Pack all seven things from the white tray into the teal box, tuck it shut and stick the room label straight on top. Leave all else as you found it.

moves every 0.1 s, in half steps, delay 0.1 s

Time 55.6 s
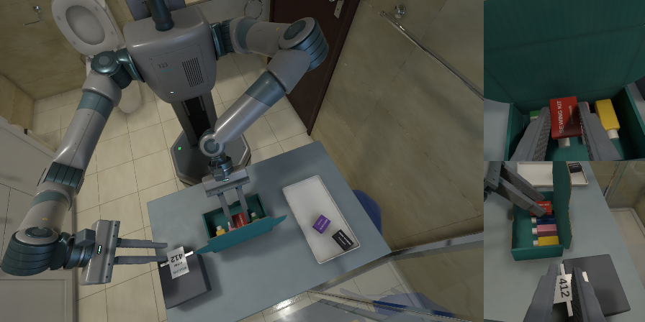C562 R438661267567574506508500400020e350656321 L486681290524572435406500466039e533596383

hold
hold
hold
hold
hold
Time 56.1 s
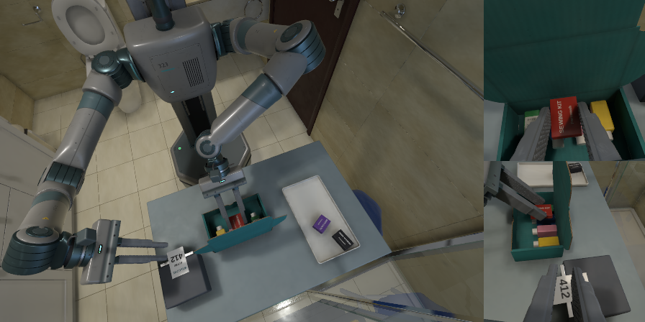C562 R439660268567574506508500400020e350656321 L485681289524572435406500466039e531597381

L505498503
hold
hold
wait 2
L502516497
L503534492
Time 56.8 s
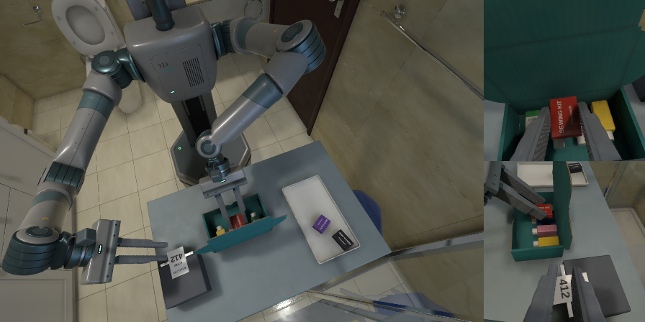C562 R439660268567574506508500400020e350656321 L486681289524572435406500466039e531597381

L505550489
L506548487
L506536492
L503518495500500500509
hold
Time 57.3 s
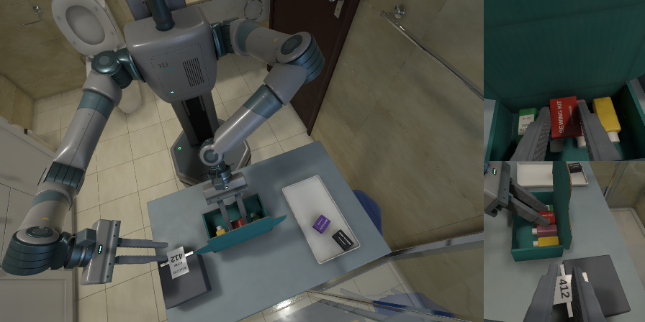C562 R439661267567574506508500400020e350656321 L486689287524572435406500466039e531603378

hold
L501498503
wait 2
L500464514e498474510
L506436531e509456526
L545422555498496499500e540444552
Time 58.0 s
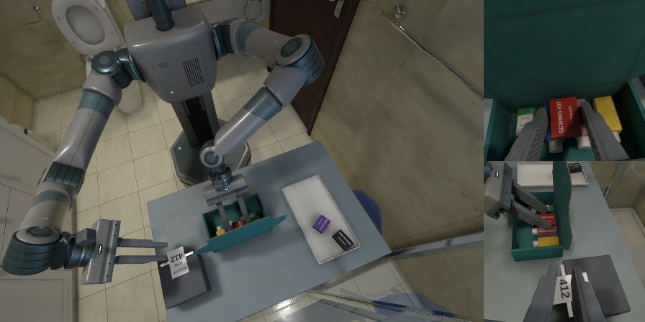C562 R439661268567574506508500400020e350656321 L486689287524572435406500466048e531603378

L590434577498490499500e574450573
L633454585496486499500e596466586
L657472579496482499500e604484589
L669488554497480498500e600504581
L677498522495478497500e587520568
